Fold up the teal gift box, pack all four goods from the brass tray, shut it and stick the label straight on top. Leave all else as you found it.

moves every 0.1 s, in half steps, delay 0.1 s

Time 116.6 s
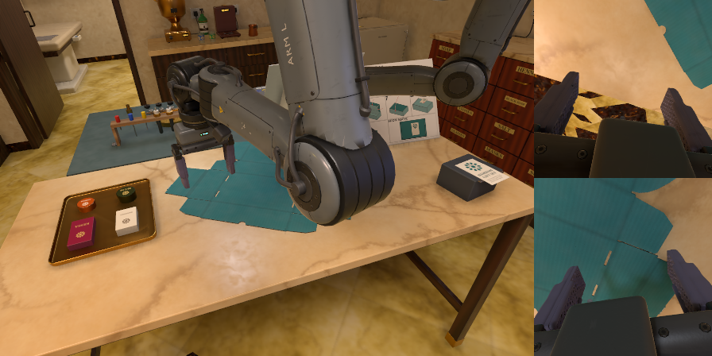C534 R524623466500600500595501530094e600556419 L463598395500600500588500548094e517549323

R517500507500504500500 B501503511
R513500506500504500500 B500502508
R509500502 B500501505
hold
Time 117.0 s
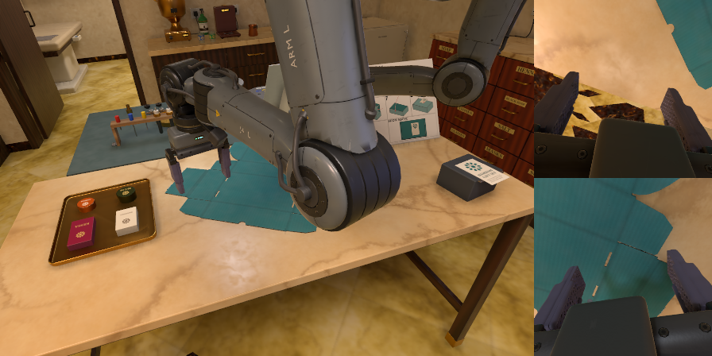C534 R524623467500600500595500530094e600556419 L461598391500600500586500551094e517549321

R503500503 B500500502
R509500502500502500500 B500501505
R514500502500504500500 B500502508
R517500505500506500500 B500502511
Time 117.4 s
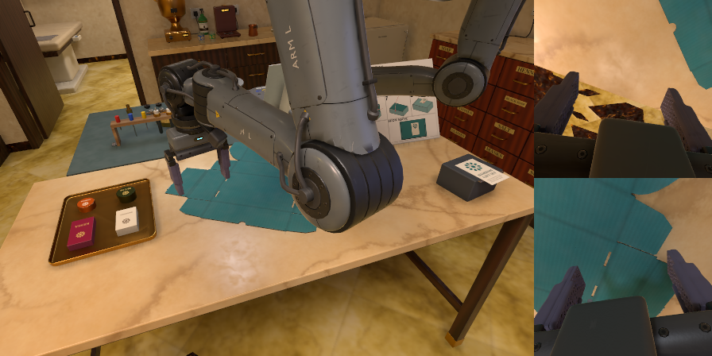C534 R524623467500600500595500531094e600556419 L461598390500600500586500552094e518549321

R523500510500506500500 B501503513
R529500510500506500500 B501503516
R529500510500506500500 B501504518
R533500511500508500500 B501504520
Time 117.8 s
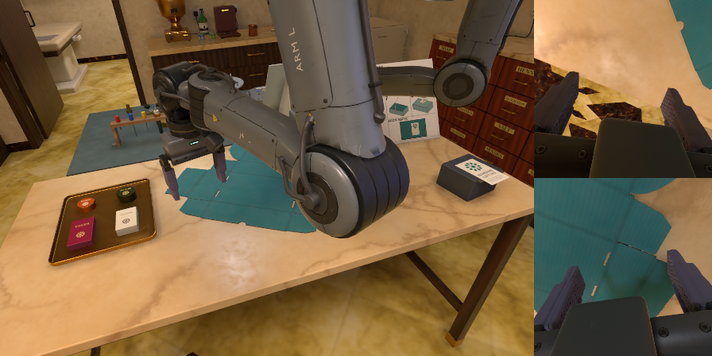C534 R524623467500600500595500530094e600556419 L459598386500600500584500555094e519549319

R535502509500508500500 B501504521
R536500511500508500500 B501505522
R538500512500510500500 B501505522
R536500511500510500500 B501504521
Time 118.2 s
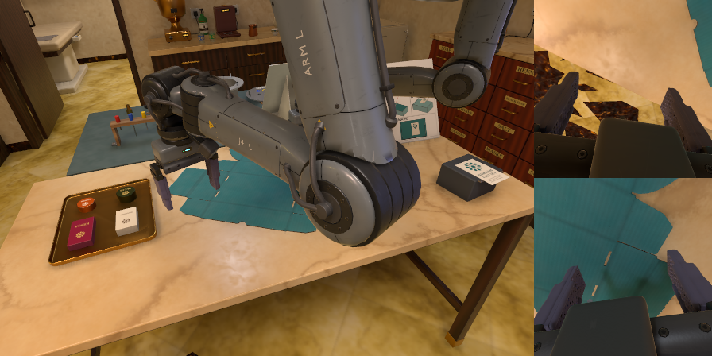C534 R524623467500600500595500531094e599556418 L457598379500600500580500560094e521549316

R536500511500508500500 B501504520
R535500512500506500500 B501504520
R529500510500506500500 B501504518
R525500508501506499500 B501503516
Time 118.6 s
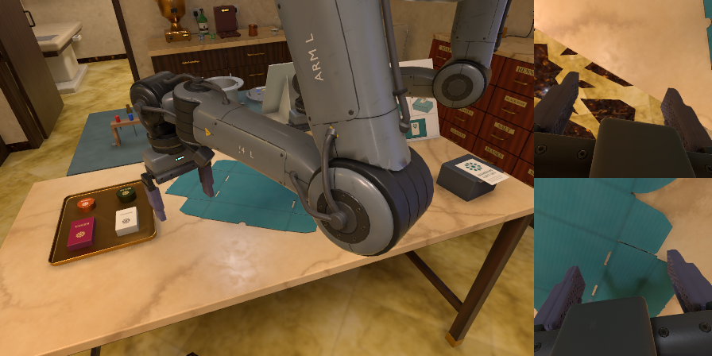C534 R524623467499600500595501531094e599556417 L455598372500600500576500565094e523549313

R522500509501506499500 B501503513
R519500506500504500500 B501502510
R511500502 B501502508
R506500502500502500500 B500501505
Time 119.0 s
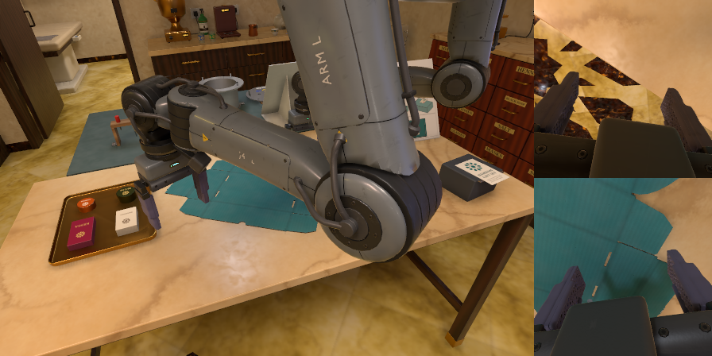C534 R524623467500600500595500531094e598556417 L453598367500600500573500568094e524549311

R503500503
hold
hold
hold
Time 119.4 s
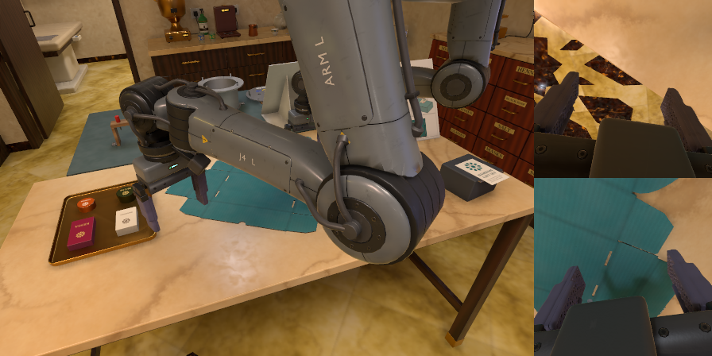C534 R524623467500600500595500531094e598556416 L453598366500600500572500569094e524549311

hold
hold
hold
L498500509501502501500
L493498526503508505500
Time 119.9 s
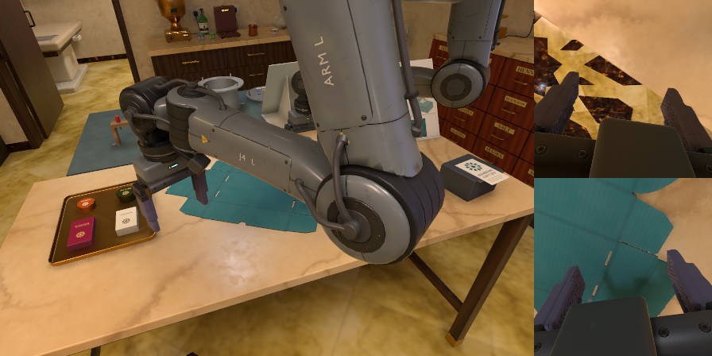C534 R524623467500600500595500531094e598556416 L453598366500600500572500569094e524549311

L487494548505518510500
L481490569508526512500
L478488591511532515500
L482482610512538519500e449516521
